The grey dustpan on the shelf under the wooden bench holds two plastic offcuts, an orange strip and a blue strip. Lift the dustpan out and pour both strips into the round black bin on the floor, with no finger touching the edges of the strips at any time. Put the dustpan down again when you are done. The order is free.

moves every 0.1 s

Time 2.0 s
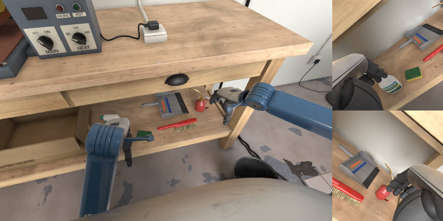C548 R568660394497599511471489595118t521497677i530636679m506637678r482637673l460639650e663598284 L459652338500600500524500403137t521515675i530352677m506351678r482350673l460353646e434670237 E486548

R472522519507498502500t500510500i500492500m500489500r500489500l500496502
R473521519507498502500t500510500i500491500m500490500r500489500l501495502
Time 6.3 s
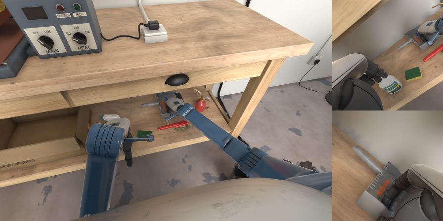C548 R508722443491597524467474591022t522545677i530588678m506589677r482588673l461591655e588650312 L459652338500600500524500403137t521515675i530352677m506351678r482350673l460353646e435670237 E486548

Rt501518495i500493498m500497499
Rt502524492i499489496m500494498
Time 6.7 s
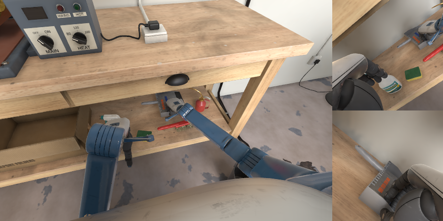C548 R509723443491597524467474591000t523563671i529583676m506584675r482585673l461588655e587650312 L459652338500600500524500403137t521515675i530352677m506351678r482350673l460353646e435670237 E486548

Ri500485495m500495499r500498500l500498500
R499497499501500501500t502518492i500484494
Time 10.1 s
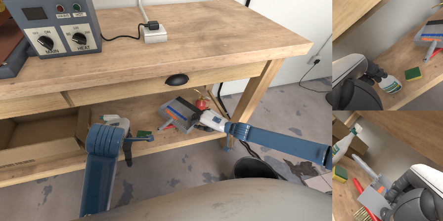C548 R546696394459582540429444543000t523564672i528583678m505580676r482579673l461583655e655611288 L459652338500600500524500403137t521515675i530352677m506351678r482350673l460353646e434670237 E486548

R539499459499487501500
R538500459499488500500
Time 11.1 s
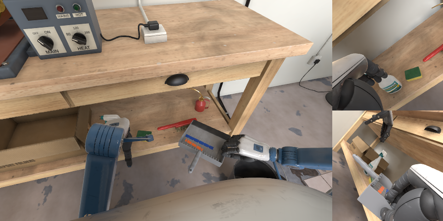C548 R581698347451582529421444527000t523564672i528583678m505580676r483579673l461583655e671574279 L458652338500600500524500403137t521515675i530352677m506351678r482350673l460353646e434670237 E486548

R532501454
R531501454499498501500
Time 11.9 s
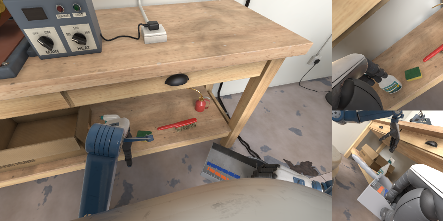C548 R607699309449583524422444527000t522564672i528583677m505580676r482579673l461583655e672557283 L458652338500600500524500403137t521515675i530352677m506351678r482350673l460353646e434670237 E486548

R527500458
R524501462499499501500
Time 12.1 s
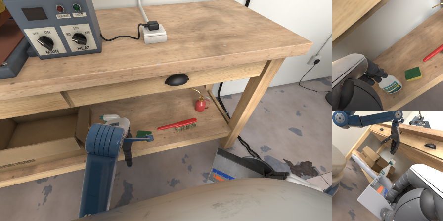C548 R612699300449582524422444527000t522564672i528583677m505580676r482580674l461583655e672557283 L458652338500600500524500403137t521515675i530352677m506351678r482350673l460353646e434670237 E486548

R520500469t499518492r500501500
R514500478499500501500
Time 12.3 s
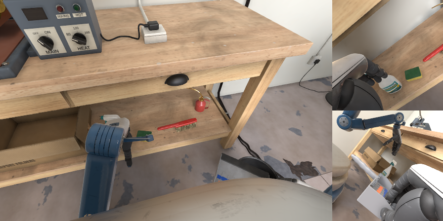C548 R616699295448583523422444527000t522563672i528582677m505580676r482580674l461583655e672557282 L458652338500600500524500403137t521515675i530352677m506351678r482350673l460353646e434670237 E486548

R507500489
Rt498518493r500496498
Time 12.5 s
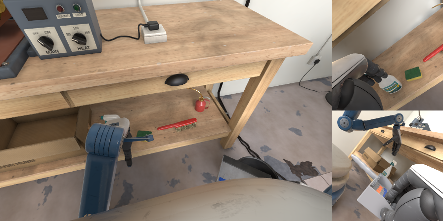C548 R617700293448582523422443528000t522563672i528582677m505580676r482581674l461583655e672558282 L458652338500600500524500403137t521515675i530352677m506351678r482350673l460353646e434670237 E486548

hold
R500498499
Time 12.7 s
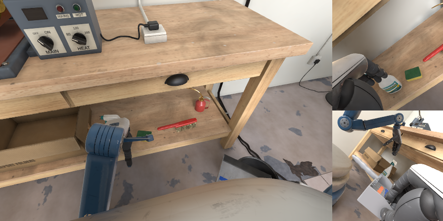C548 R617700293448583522422444528000t522563673i528583677m505580676r482579673l461583655e672558282 L458652338500600500524500403137t521515675i530352677m506351678r482350673l460353646e434670237 E486548

hold
hold
R500498499
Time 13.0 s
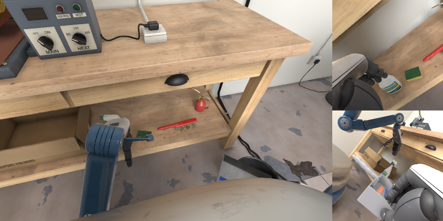C548 R617700293448583522422444528000t522563673i528582677m505580676r482579673l461583655e672558282 L458652338500600500524500403137t521515675i530352677m506351678r482350673l460353646e434670237 E486548

hold
R499498499
R499498499
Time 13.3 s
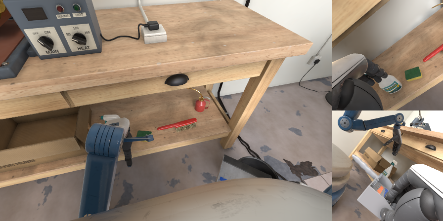C548 R617700293448583522422444528000t522563673i528582677m505580676r482579673l461583655e672558282 L458652338500600500524500403137t521515675i530352677m506351678r482350673l460353646e434670237 E486548

hold
R501498499
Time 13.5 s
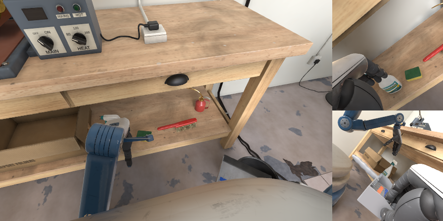C548 R617700292448583522422444528000t522563673i528582677m505580676r482579673l461583655e672558282 L458652338500600500524500403137t521515675i530352677m506351678r482350673l460353646e434670237 E486548

R507498492500500502500i501476489m502489493
R514499482
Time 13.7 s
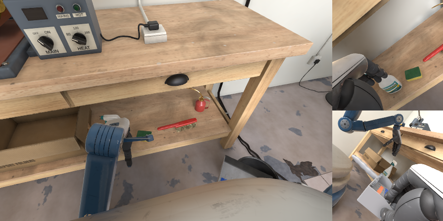C548 R619700290448582521423443529000t523563673i530582677m506580676r482579673l461583655e672558282 L458652338500600500524500403137t521515675i530352677m506351678r482350673l460353646e434670237 E486548

R522500474500500501500
R526499470500500501500t496518492i497478490
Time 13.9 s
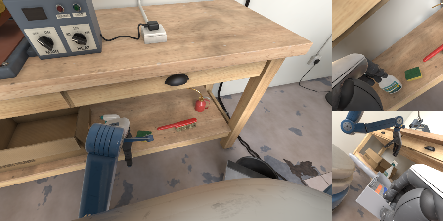C548 R624700285448582521423443529000t523563673i532582677m507580676r482580673l461583655e672559281 L458652338500600500524500403137t521515675i530352677m506351678r482350673l460353646e434670237 E486548

R527498471496500503500
R524497476493500505500
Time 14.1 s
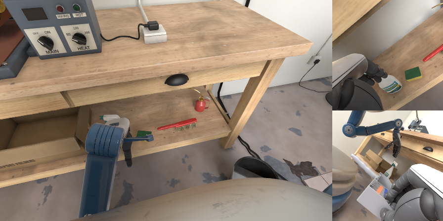C548 R630700279446582518424443531000t522563673i528582677m507580676r482579672l461583655e673560279 L458652338500600500524500403137t521515675i530352677m506351678r482350673l460353646e434670237 E486548

R517496488490499506500
R508494500488499507500i500477490r501499500
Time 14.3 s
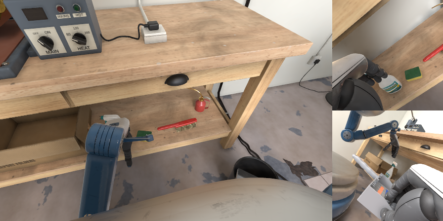C548 R633699276442581511426442535000t522563673i528582677m507580676r482579672l461583655e673562278 L458652338500600500524500403137t521515675i530352677m506351678r482350673l460353646e434670237 E486548

R503492509487500507500
R502490511486500507500
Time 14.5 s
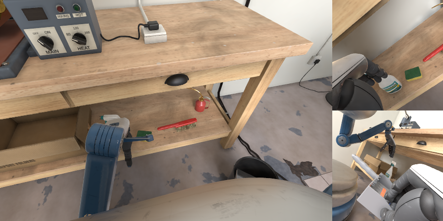C548 R633697278438579503429443541000t522563673i529582677m507580676r483579673l461583655e673562278 L458652338500600500524500403137t521515675i530352677m506351678r482350673l460353646e434670237 E486548

R502488512487500507500
R502487513488500508500
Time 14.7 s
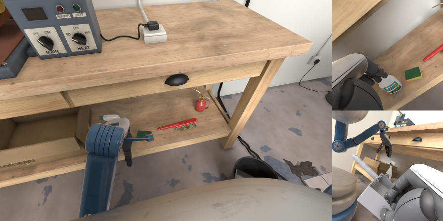C548 R633695280435575495432444547000t522563673i529582677m507580676r483579673l461583655e673562279 L458652338500600500524500403137t521515675i530352677m506351678r482350673l460353646e434670237 E486548

R503486513488500508500t498518492m500488493r499500500
R504486514487500508500
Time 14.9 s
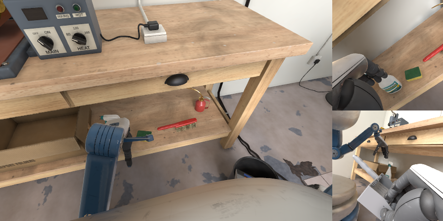C548 R634692282431571487435445552000t522563673i529582677m506580675r482579673l461583655e673562279 L458652338500600500524500403137t521515675i530352677m506351678r482350673l460353646e434670237 E486548

R505486514487501508500
R506487514488501507500t498517493m500490494r501498499
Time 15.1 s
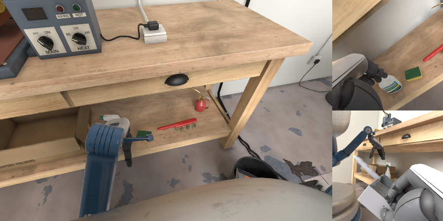C548 R635689285427566481438448558000t522563673i529582677m506579675r482579673l461583655e673562279 L458652338500600500524500403137t521515675i530352677m506351678r482350673l460353646e434670237 E486548

R506487514488500507500
R506488514488500507500
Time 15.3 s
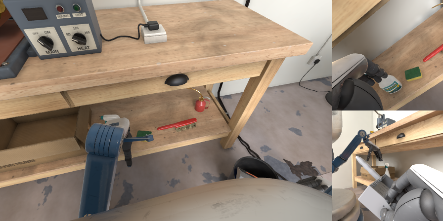C548 R636686288424560474440451563000t522563673i529582677m505579675r483577672l461583655e673563279 L458652338500600500524500403137t521515675i530352677m506351678r482350673l460353646e434670237 E486548

R505490511490500506500
R504492508493501505500
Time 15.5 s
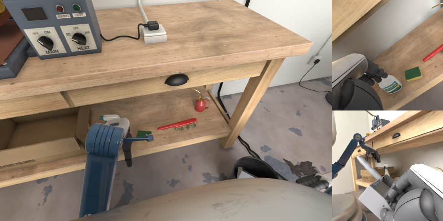C548 R637684290422555470441454566000t523563673i529582677m505579674r483577672l461583655e673565278 L458652338500600500524500403137t521515675i530352677m506351678r482350673l460353646e434670237 E486548

R502494505497501504500
R500496502499500502500
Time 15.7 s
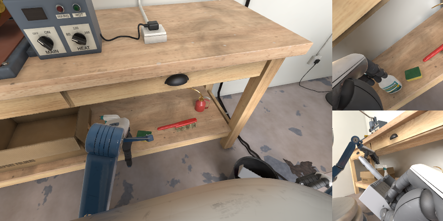C548 R638683291421553469443454568000t523563673i529582677m505578674r483577672l461583655e673566278 L458652338500600500524500403137t521515675i530352677m506351678r482350673l460353646e434670237 E486548

R499498500
hold
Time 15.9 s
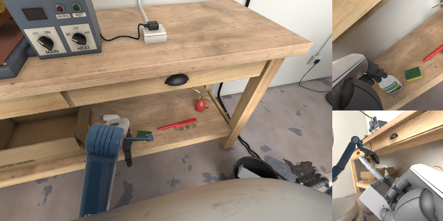C548 R638683291421553468442455568000t523563673i529582677m505578674r483577672l461583655e673566278 L458652338500600500524500403137t521515675i530352677m506351678r482350673l460353646e434670237 E486548

hold
hold
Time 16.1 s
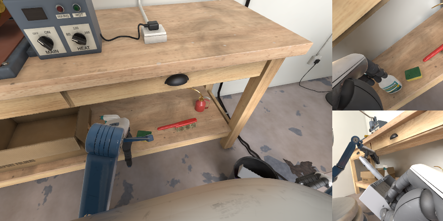C548 R638683291421553468442455568000t523563673i529582677m505578674r483577672l461583655e673566278 L458652338500600500524500403137t521515675i530352677m506351678r482350673l460353646e434670237 E486548

Rt497517493i499476489m501492496r500499499
hold
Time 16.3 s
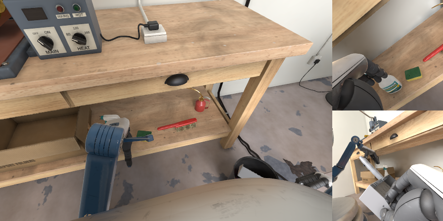C548 R638683291421553468442455568000t523563673i528582677m505578674r483576671l461583655e673566278 L458652338500600500524500403137t521515675i530352677m506351678r482350673l460353646e434670237 E486548

R500498500
hold
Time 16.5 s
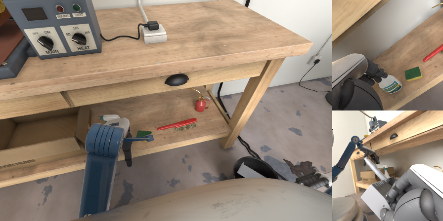C548 R638683291421553468442455568000t523562673i527583677m506577674r483576671l461583655e673566278 L458652338500600500524500403137t521515675i530352677m506351678r482350673l460353646e434670237 E486548

R499498500t496518493i501474489m501494497r500499500
hold
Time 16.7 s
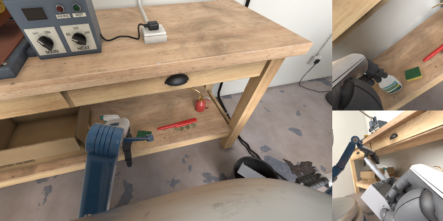C548 R638683291421553468442455568000t523562673i527583678m506577674r483575671l461583655e673566278 L458652338500600500524500403137t521515675i530352677m506351678r482350673l460353646e434670237 E486548

hold
R499499497505500499500
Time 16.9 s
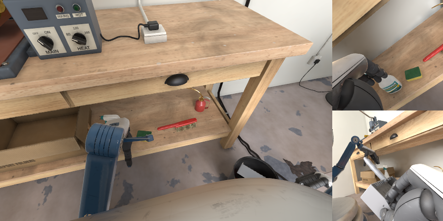C548 R638683291421553469442454568000t523563673i528583678m506577674r483575671l461583655e673566278 L458652338500600500524500403137t521515675i530352677m506351678r482350673l460353646e434670237 E486548

R497500493509500497500
R496500489511500495500
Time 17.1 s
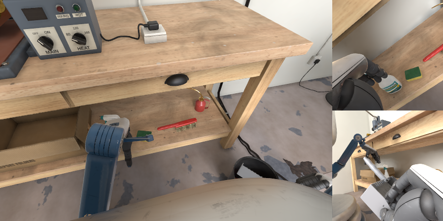C548 R637684289423558473441451564000t523563673i528583678m506577674r483575671l461583655e672564279 L458652338500600500524500403137t521515675i530352677m506351678r482350673l460353646e434670237 E486548

R496501487513500494500
R495502486515500493500
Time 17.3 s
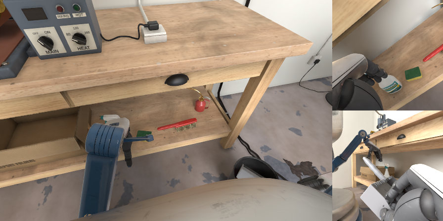C548 R636685287426564479438449559000t523563673i528583678m506577675r483575671l461583655e672561280 L458652338500600500524500403137t521515675i530352677m506351678r482350673l460353646e434670237 E486548

R494502486517500493500
R493502486517500493500
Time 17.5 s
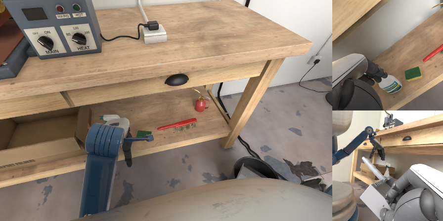C548 R635687285431571488435446553000t523563673i528583678m506578675r483575671l461583655e672558282 L458652338500600500524500403137t521515675i530352677m506351678r482350673l460353646e434670237 E486548

R491502490517500493500
R484504498516500493500
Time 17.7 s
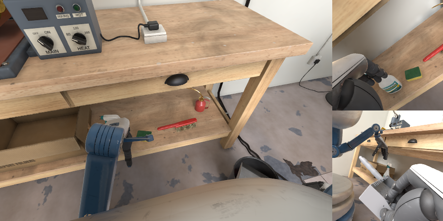C548 R633688284435576497432444547000t523562673i528582678m506578675r483575671l461583655e672555283 L458652338500600500524500403137t521515675i530352677m506351678r482350673l460353646e434670237 E486548

R478505509516499493500i500474488m500493496r500501501
R471506523514499494500
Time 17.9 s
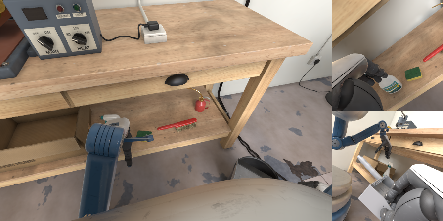C548 R628690287439579505428443540000t522562673i528582677m506579675r483576672l461583655e671553285 L458652338500600500524500403137t521515675i530352677m506351678r482350673l460353646e434670237 E486548

R467505533511500496500
R466504539508500497500r500502500
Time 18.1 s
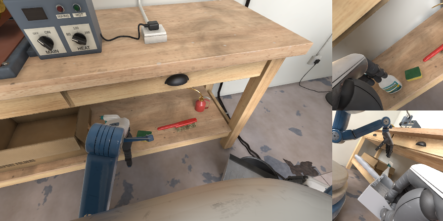C548 R621692295442581510427443536000t522562673i528582677m505579676r483577672l461583655e671552285 L458652338500600500524500403137t521515675i530352677m506351678r482350673l460353646e434670237 E486548

R467503541506500498500
R467503541506500498500i500475489r500499499
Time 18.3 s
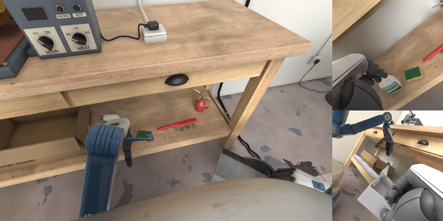C548 R614693304444582513425443534000t522563673i528582677m505580676r483579672l461583655e671552286 L458652338500600500524500403137t521515675i530352677m506351678r482350673l460353646e434670237 E486548

R467503541506500499500t496517493r500496498
R467503541506500499500
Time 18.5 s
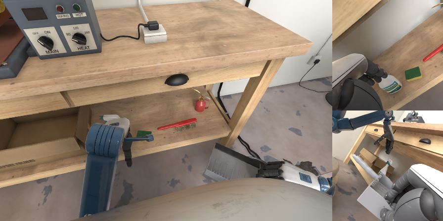C548 R607694313445582516424443531000t522562673i528582677m505580676r482578672l461583655e671553285 L458652338500600500524500403137t521515675i530352677m506351678r482350673l460353646e434670237 E486548

R467503541506500499500
R468503541506501498500
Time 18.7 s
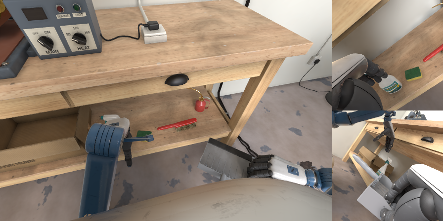C548 R600696321447583518423444529000t522562673i528582677m505580676r482578672l461583655e672556284 L458652338500600500524500403137t521515675i530352677m506351678r482350673l460353646e434670237 E486548

R468502542506501499500
R469501539505501499500
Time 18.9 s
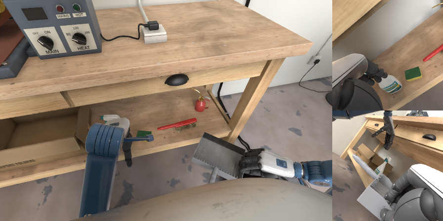C548 R594697330448583521422444528000t522562673i528582677m505580676r482578672l461583655e672560283 L458652338500600500524500403137t521515675i530352677m506351678r482350673l460353646e434670237 E486548

R472500536505501499500
R477499531504502500500
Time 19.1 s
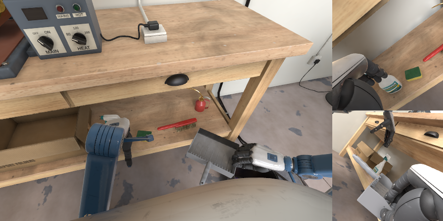C548 R588697338450583524421445527000t522562673i528582677m505580676r482578672l461583655e672564281 L458652338500600500524500403137t521515675i530352677m506351678r482350673l460353646e434670237 E486548

R482498525503502501500
R490498513
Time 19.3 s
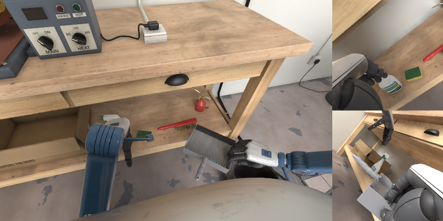C548 R585697342450583525421444527000t522562673i528582677m505580676r482578672l461583655e672568281 L458652338500600500524500403137t521515675i530352677m506351678r482350673l460353646e434670237 E486548

hold
R500498500
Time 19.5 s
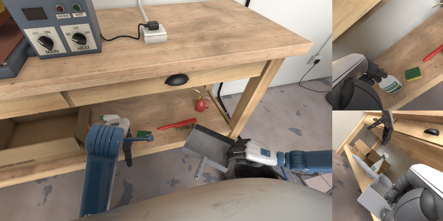C548 R585697343450583525421444527000t522562673i528582677m505580676r482578672l461583655e672568280 L458652338500600500524500403137t521515675i530352677m506351678r482350673l460353646e434670237 E486548

hold
R499498502
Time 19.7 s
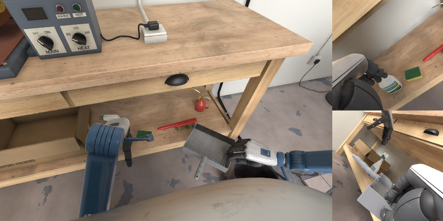C548 R585697343450583525422444527000t522562673i528582677m505580676r482578672l461583655e672568280 L458652338500600500524500403137t521515675i530352677m506351678r482350673l460353646e434670237 E486548

R493497509
R486497518501501500500
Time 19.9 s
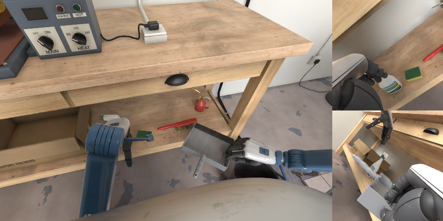C548 R583697346450583526422444527000t522562673i528582677m505580676r482578672l461583655e672569280 L458652338500600500524500403137t521515675i530352677m506351678r482350673l460353646e434670237 E486548

R480496526
R477495530501501500500
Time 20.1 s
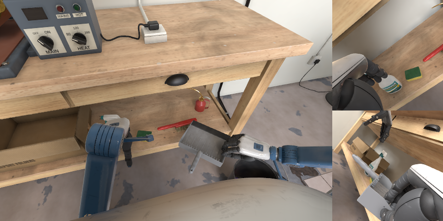C548 R578697352451583526421445528000t522562673i528581677m505580676r482578672l461583655e671573280 L459652338500600500524500403137t521515675i530352677m506351678r482350673l460353646e434670237 E486548

R473494536501502499500
R470494540
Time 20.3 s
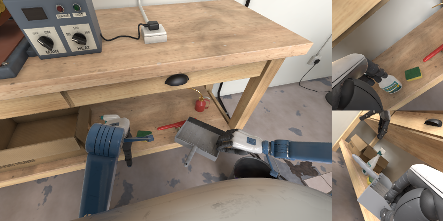C548 R573696360452584526421446529000t522562673i528581677m505580676r482578672l461583655e670578280 L459652338500600500524500403137t521515675i530352677m506351678r482350673l460353646e434670237 E486548

R468494543502503500500
R466495544502505500500
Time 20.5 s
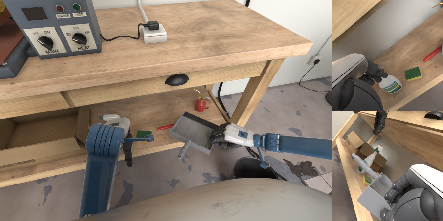C548 R566696369453584527421446530000t522562673i529581677m505580676r482578672l461583655e668585282 L459652338500600500524500403137t521515675i530352677m506351678r482350673l460353646e434670237 E486548

R465495544502507500500
R464495543502508500500
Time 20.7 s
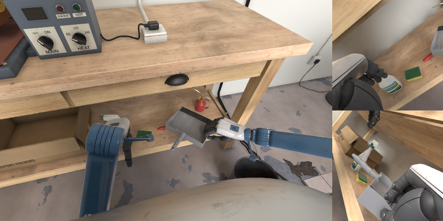C548 R559695378455584530423447534000t522562673i529581677m505580676r482578672l461583655e665591285 L459652338500600500524500403137t521515675i530352677m506351678r482350673l460353646e434670237 E486548

R464495542502509500500
R462496541502511500500
